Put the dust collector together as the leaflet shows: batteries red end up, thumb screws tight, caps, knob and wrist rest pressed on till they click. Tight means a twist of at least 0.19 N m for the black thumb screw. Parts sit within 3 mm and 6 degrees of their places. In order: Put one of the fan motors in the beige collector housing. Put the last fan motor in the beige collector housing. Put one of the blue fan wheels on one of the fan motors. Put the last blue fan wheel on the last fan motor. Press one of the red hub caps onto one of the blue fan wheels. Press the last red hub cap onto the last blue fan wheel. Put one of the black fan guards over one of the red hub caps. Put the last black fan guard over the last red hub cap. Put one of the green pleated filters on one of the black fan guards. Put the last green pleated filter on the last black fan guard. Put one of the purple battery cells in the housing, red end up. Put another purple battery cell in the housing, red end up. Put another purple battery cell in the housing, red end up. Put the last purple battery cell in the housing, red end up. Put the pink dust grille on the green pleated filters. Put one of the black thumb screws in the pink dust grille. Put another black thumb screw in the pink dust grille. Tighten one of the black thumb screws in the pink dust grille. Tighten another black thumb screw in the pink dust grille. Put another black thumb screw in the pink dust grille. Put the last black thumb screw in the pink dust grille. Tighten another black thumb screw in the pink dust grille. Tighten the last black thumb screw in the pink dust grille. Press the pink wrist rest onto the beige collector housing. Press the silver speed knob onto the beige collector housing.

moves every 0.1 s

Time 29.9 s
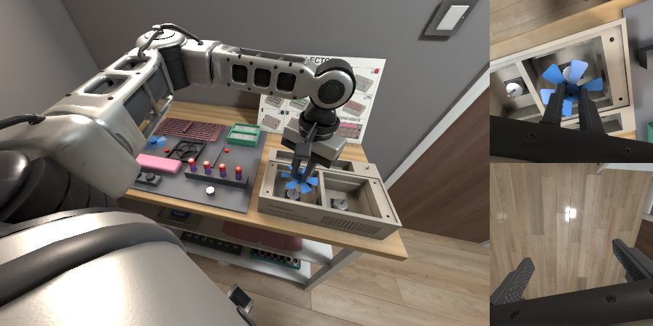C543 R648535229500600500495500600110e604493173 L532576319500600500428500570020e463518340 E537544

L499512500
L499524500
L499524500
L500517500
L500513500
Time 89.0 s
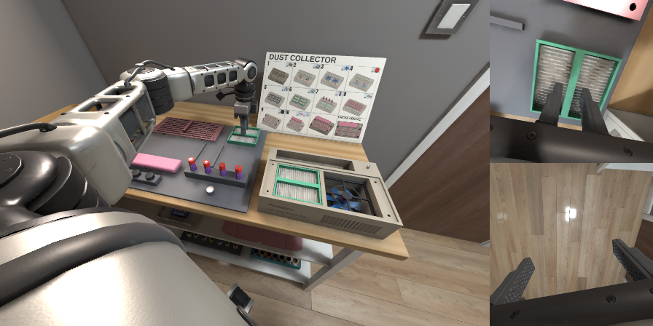C543 R648534229500600500495500600110e603492173 L498591392500600500524500597025e448532340 E537544

L500505500
L499510500
L499511500
L500509500500500500492
hold
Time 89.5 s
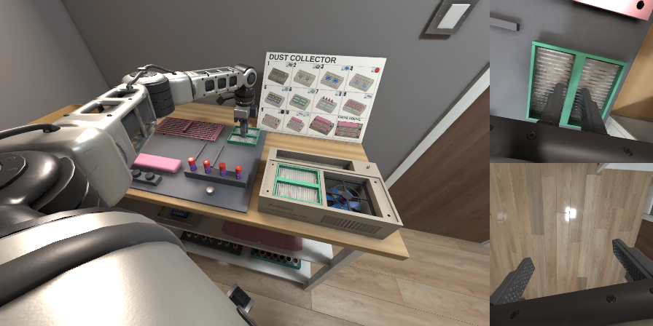C543 R648534229500600500495500600110e603492173 L498595392500600500524500597017e448534340 E537544

hold
L500500500
L500500500500500500483
hold
L500498500
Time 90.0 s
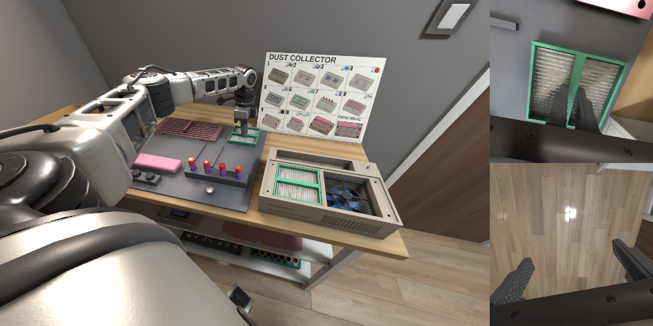C543 R648534229500600500495500600110e603492173 L498595392500600500524500597011e448534340 E537544

L501488499
L503476497
L511467487
Re500501500 L519464476e497483500
L528469465e501484500
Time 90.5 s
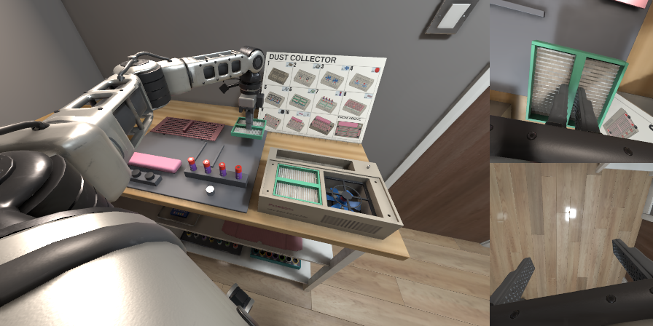C543 R648534229500600500495500600110e603492173 L504580385500600500524500597011e447529340 E537544

L533477458
L536485455
L537489454
L538492454
L538494453e522494500
